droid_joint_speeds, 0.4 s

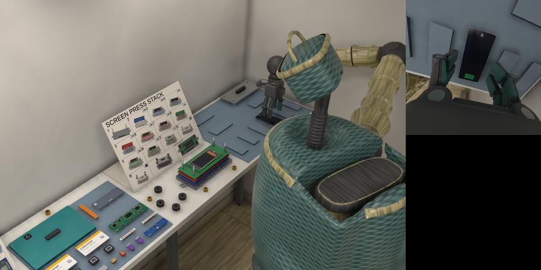R joints 118 61 49 104 100 72 16, 714 -416 65, -1 0 -100, 35 -94 -1, 72. Torso joints 643. Base. Camera -717 855 1306, 68 -43 -59, -52 -85 1

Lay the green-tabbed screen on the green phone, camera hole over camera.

[-0.06, -0.02, -0.03, -0.03, -0.02, -0.06, -0.04, 0.36, 0.000, 0.000, 0.000, 0.000]
